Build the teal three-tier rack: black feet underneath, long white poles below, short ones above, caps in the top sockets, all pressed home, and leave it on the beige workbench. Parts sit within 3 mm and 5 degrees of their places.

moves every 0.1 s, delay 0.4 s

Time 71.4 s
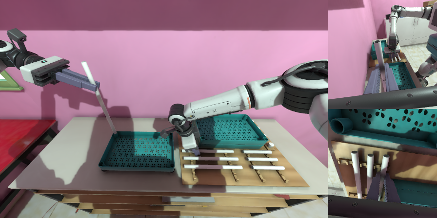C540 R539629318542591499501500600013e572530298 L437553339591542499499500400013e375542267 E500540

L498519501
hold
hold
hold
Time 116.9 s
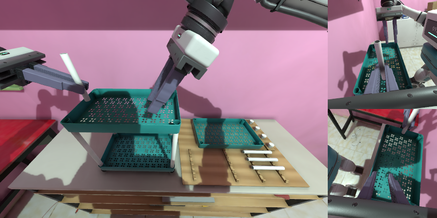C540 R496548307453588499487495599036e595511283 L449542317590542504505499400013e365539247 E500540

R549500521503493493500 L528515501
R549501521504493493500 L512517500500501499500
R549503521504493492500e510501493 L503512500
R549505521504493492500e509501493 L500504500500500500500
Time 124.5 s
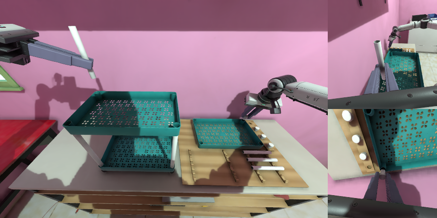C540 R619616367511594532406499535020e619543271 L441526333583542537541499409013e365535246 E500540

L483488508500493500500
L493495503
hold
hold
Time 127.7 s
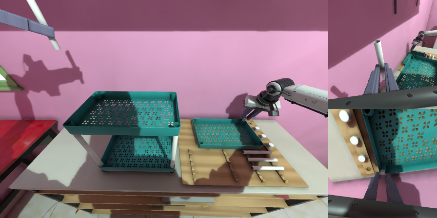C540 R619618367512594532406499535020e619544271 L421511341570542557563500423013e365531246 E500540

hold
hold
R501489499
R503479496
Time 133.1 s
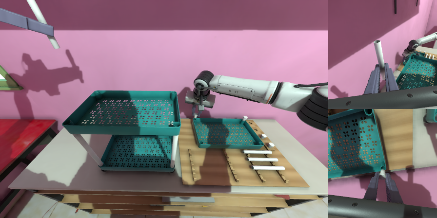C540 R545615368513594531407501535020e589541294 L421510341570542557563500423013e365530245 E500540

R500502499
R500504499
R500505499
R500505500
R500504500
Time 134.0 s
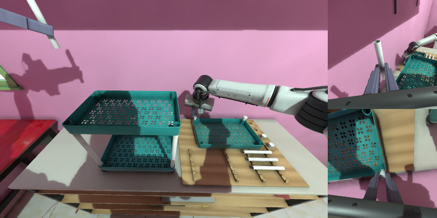C540 R545617368513594532406501535020e589542294 L421510341570542557563500423013e365530245 E500540

R501508498
hold
R501508497498500500500
hold
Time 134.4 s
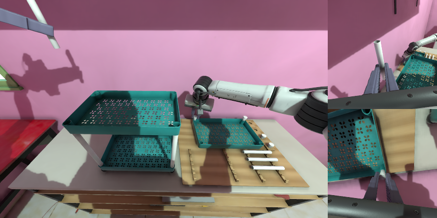C540 R545618368513594532407501535020e589543294 L421510341570542557563500423013e365530246 E500540

R500508497
hold
R500506498
R500505498499500500500
R500503499
R500502499
R500501500500500500500
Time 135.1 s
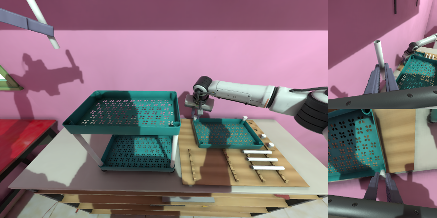C540 R545618368513594532407501536020e589543294 L421510341570542557563500423013e365530246 E500540

R500500500500500500516
hold
hold
hold
hold
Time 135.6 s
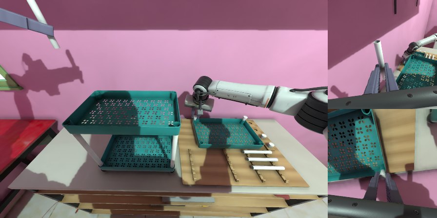C540 R545618368513594532407501536020e589542294 L421510341570542557563500423013e365530245 E500540

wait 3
R502488499
R506478498
R522481493
R539491487
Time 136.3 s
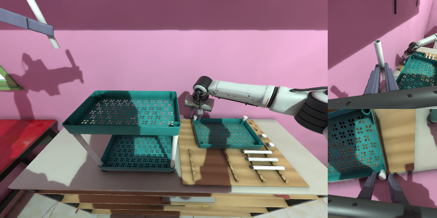C540 R545618368513594532407501536036e589542294 L421510341570542557563500423013e365530245 E500540

R548496485
R550499484
R549501484
R549501484
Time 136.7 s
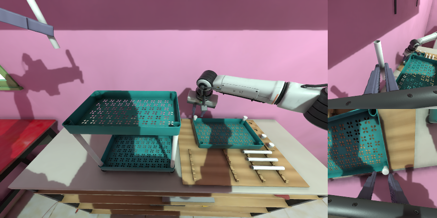C540 R552611365513594532407501536036e598539289 L421510341571542557563499422013e365530245 E500540

R549500484e529498470
R549500484e527497468
R549500484
R549500484499500500500
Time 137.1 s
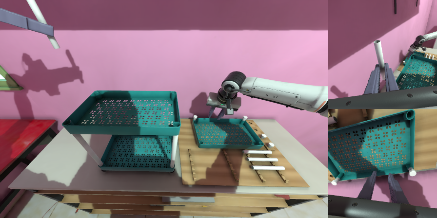C540 R574610359513594533406500535036e614539277 L421510341571542557563499422013e365530245 E500540

R549499484
R549500484
R549501484500500500500
R549501484
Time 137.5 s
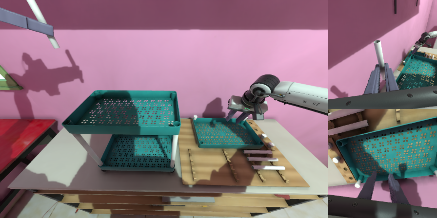C540 R596610351513594532406500535036e625539263 L421510341570542557563499423013e365530245 E500540

R547504485
R541509487
R525516492
R509520497
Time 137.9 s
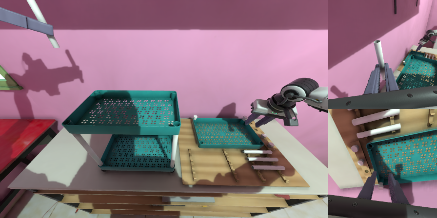C540 R618610344512594532406500535036e631540249 L421510341570542557563499422013e365530245 E500540

R501513500
R500504500
hold
hold
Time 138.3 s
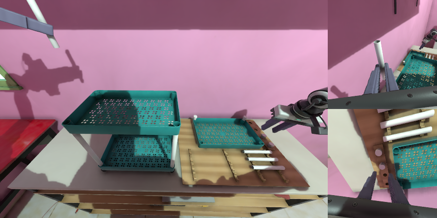C540 R632615340512594532406500535036e633542244 L421510341570542557563500423013e365530246 E500540

R500508501
R500516501
R500518500
R500516499
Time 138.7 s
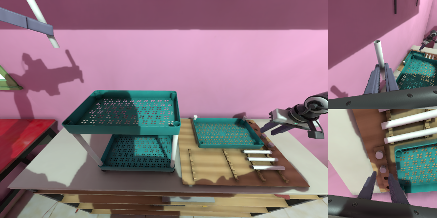C540 R632618340512594532406500535036e633543244 L421510341570542557563500423013e365530246 E500540

R499509500e500498502
hold
R500500500
R500501500500500500464
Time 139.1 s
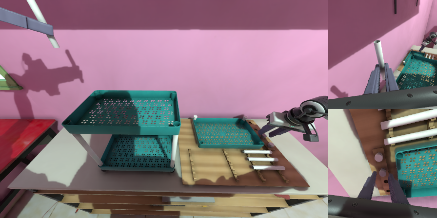C540 R632624340512594532406500535036e633544245 L421510341570542557563500423013e365530245 E500540

hold
hold
hold
hold
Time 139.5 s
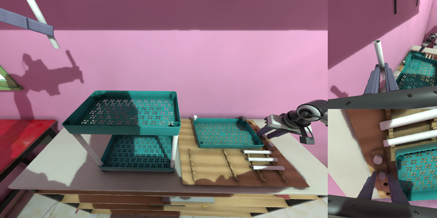C540 R632626340512594532406500535036e633544246 L421510341570542557563500423013e365530245 E500540

hold
hold
hold
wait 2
R500487500
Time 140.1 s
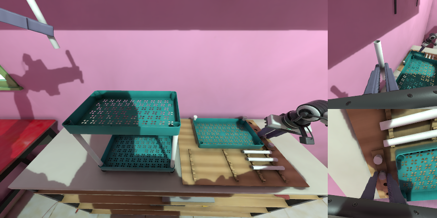C540 R632626340512594532406500535020e633544246 L421510341570542557563500423013e365530245 E500540

R497475499
R482472497499497500500
R467476496499494500500
R456484495500492500500
R450492493500492501500
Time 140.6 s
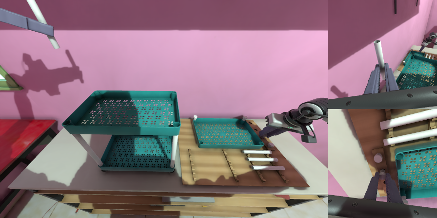C540 R632620340512594532406500535020e633543245 L421510341570542557563500423013e365530245 E500540

R447496493500491501500
R447497493500491500500
R447497493500491500500e495496513
R447497493499491501500e494493516
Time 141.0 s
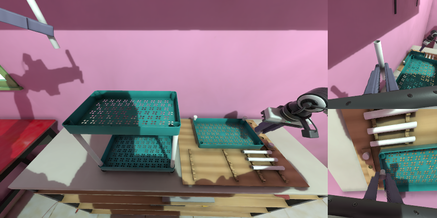C540 R614613337509594533403500525020e633541245 L421510341570542557563500423013e365530245 E500540

R448496493499491501500e492496520
R448496493500491500500e491498521
R448496493500491500500e490497522
R448496492500491501500e485495526
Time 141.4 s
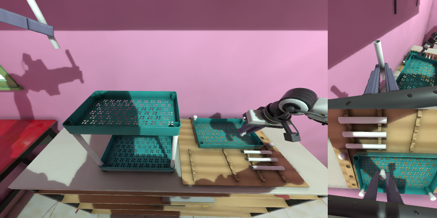C540 R590611334504594534401500511020e631540250 L421511341570542557563500423013e365530245 E500540

R447496493500491501500e483495528
R448496493500491501500
R454501493500492500500
R462507494500493500500
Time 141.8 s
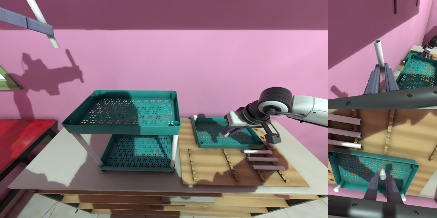C540 R567609331500594534400500498020e626538261 L421510341570542557563499423013e365530246 E500540

R477514497500495501500
R491518499
R499513500
hold
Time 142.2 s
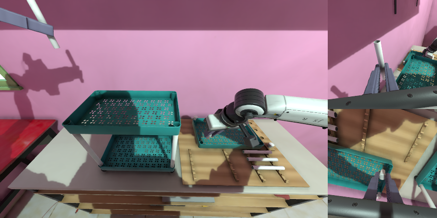C540 R547610328496594534401501485020e617538273 L421510341570542557563500423013e365530245 E500540

R500500500
R500500500
hold
R501502500
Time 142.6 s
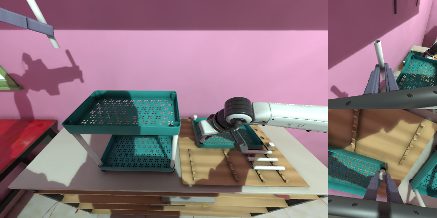C540 R544615327494594534401500484020e616540274 L421510341570542557563500423013e365530245 E500540

R501504500
R501505500
R500505500
R500504500
R500503500
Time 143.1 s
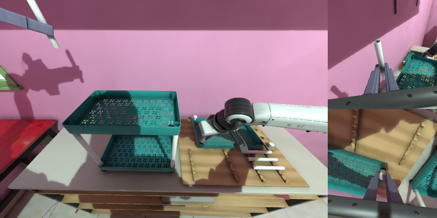C540 R544616327494594534401500484020e616540274 L421510341570542557563500423013e365530245 E500540

R501504500
R501505499499500500500
R501505498
R502507498498500499500
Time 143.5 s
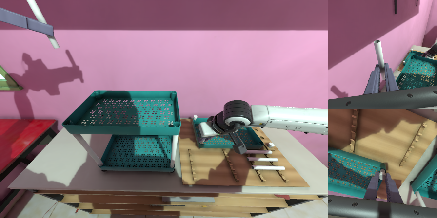C540 R544617327494594534401500484020e616541274 L421510341570542557563500423013e365530245 E500540

hold
hold
hold
R501505498
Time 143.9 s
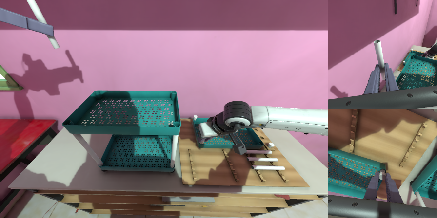C540 R544618328494594534401499483020e616542275 L421510341570542557563500423013e365530246 E500540

R501504499
R501502499499500500500
R500501500500500500500
hold
R500500500500500500516
hold
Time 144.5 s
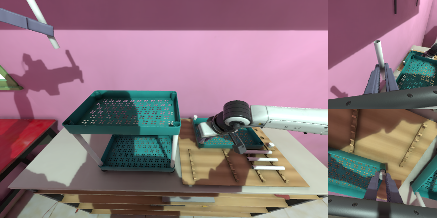C540 R544618328494594533401500483020e616541275 L421510341570542557563499423013e365530245 E500540

hold
hold
hold
hold
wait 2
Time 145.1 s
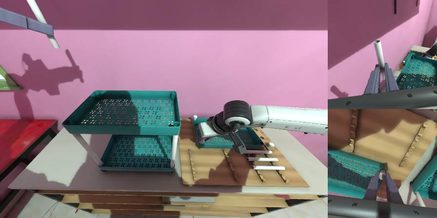C540 R544618327494594534401499483026e616541274 L421510341570542557563500423013e365530245 E500540

R501489500
R506478500500502500500
R522481500500507500500
R539490500500512500500
R548496500500515500500
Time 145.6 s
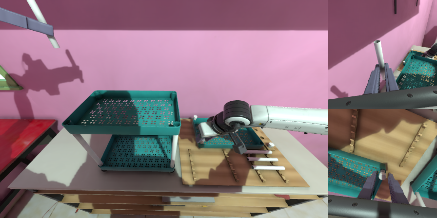C540 R544616327494594534401499483036e616541274 L421510341570542557563500423013e365530245 E500540

R550499500500515500500e519498471
R551500499500515499500
R551500499500516499500
R551501499499516500500
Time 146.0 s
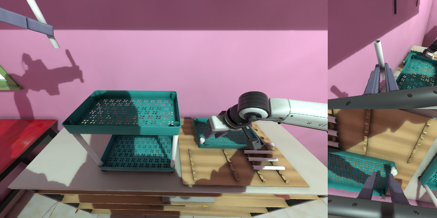C540 R559610327499594534400499499036e623539265 L421510341571542557563500422013e365530245 E500540

R551500499499516500500
R551500499500516499500
R550500499500516499500
R550500499500515499500
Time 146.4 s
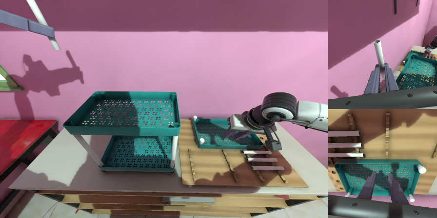C540 R582611327507594533403499523036e630540252 L421511341570542557563499423013e365530245 E500540

R551500499500515500500
R551500499500516500500
R549501499500516499500
R546505498500514499500
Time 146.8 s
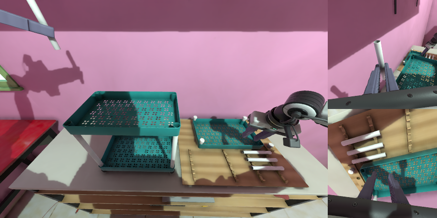C540 R604611327515594530411500546036e634541243 L421511341570542557563499423013e365530245 E500540

R540510498500512499500
R524516499500508499500
R509518500
R501512501
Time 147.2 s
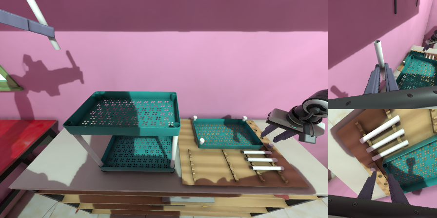C540 R626612326522594525424500565036e635542238 L421511341570542557563499423013e365530245 E500540

hold
hold
hold
R500508500
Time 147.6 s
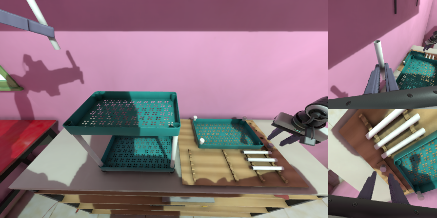C540 R633619326524594524429500570036e635543238 L421511341570542557563500423013e365530245 E500540

R500516500
R500518499
R500516500501500500500
R500510500
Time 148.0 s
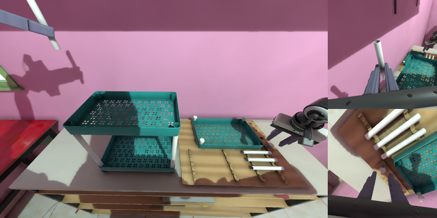C540 R633620326524594524429500570036e635543238 L421511341570542557563500423013e365530245 E500540

hold
hold
R499500500500500500464
hold
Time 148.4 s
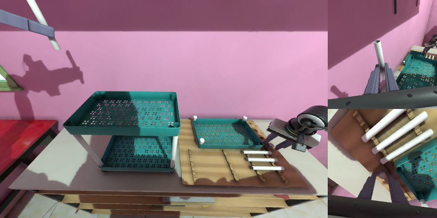C540 R633627326524594524429500570036e634544239 L421511341570542557563500423013e365530245 E500540

R500500500
hold
hold
hold
hold
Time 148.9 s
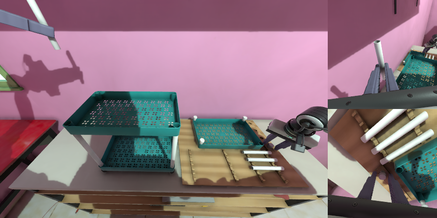C540 R633627326524594524429500570021e634544239 L421511341570542557563500423013e365530245 E500540

hold
R500488500
R498476500
R489468500
R479467500
R472477500
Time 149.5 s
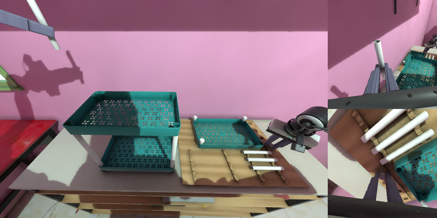C540 R633625326524594525429500570020e635544238 L421511341570542557563500423013e365530245 E500540

R471491500e498495511 Le501500500
R480506501
R492514501
R499513500
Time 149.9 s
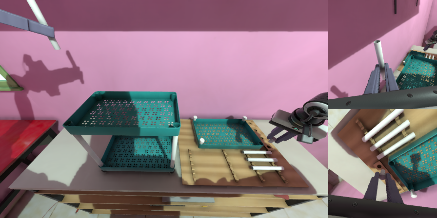C540 R624612326524594525429500570020e635543239 L421511341570542557563500423013e365530245 E500540

hold
hold
hold
R499502500
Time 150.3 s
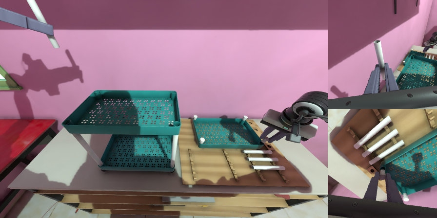C540 R619615326524594524429500570020e634541242 L421510341570542557563499422013e365529245 E500540

R499504500
R499505500
R500505500
R500504500
R500503500
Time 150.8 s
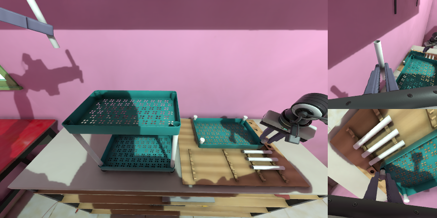C540 R619615326524594524429500570020e634541242 L421510341570542557563500423013e365529245 E500540

R500504499
R500505499499500501500
R500506498
R500506498
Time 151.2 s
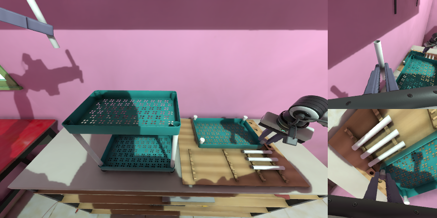C540 R619617326524594525429500570020e634542242 L421510341570542557563500423013e365529245 E500540

hold
hold
R500505498
R500504499
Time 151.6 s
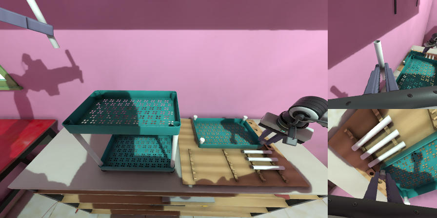C540 R619618326524594524429500570020e634542242 L421510341570542557563500423013e365529245 E500540

R500502499
R500501500500500500500
R500500500
R500500500500500500516
hold
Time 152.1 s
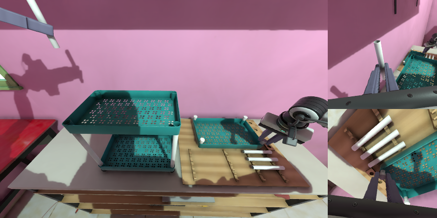C540 R619618326524594524429500570020e634542242 L421510341570542557563499423013e365529245 E500540

hold
hold
hold
hold
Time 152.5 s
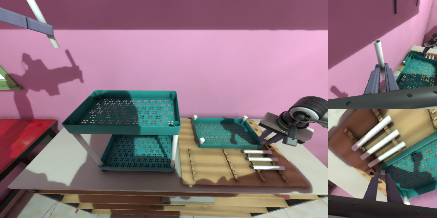C540 R619618326524594524429500570028e634542242 L421510341570542557563499423013e365529245 E500540

R499488499500501500488
R499477497500502500500
R497481491501508499500
R496491484501514499500
R495497481501517498500
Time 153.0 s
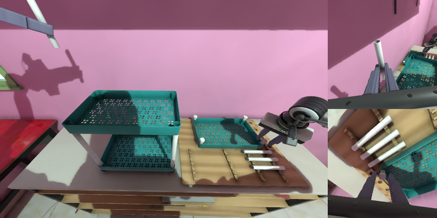C540 R619616326524594524429500571036e634541242 L421510341570542557563500423013e365529245 E500540

R494499480500517498500
R494500480500517498500
R494501480500518498500
R493501480500517499500
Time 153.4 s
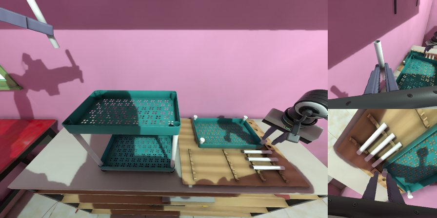C540 R617610320530593521443500582024e634541240 L421510341570542557563500423013e365529245 E500540

R493501479500517499500
R494501479500518498500
R493501480501517498500
R493505480501516499500
